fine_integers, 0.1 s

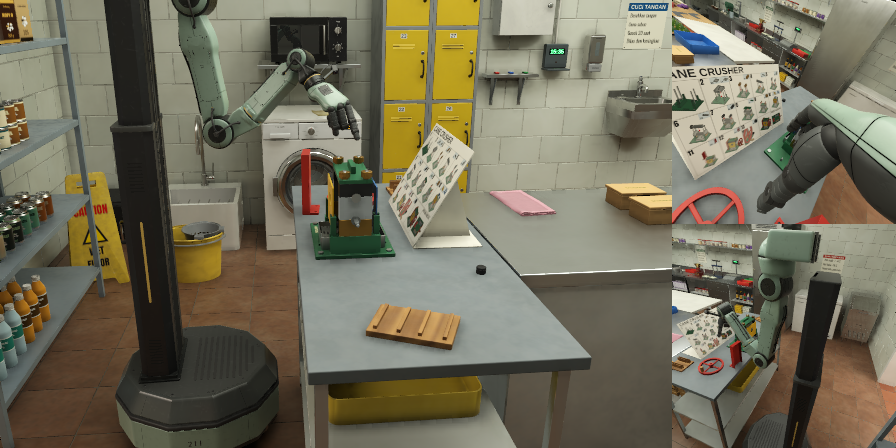R 518 -168 1106, 28 2 -96, 34 -94 8, 81, tips 20 -12 148, 20 124 149, 8 53 90, -13 48 79. Base. Camera 247 -1971 1460, 13 93 -33, 99 -13 0
51844,-16757,110575,30347,5418,4420,8094,2000,-1173,14786,1960,12391,14868,819,5271,8954,-1349,4847,7940,0,0,0

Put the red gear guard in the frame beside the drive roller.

51480,-16760,110751,30332,5419,4481,8099,2000,-1188,14823,1964,12409,14863,811,5232,9017,-1346,4846,7886,-3258,-1,11
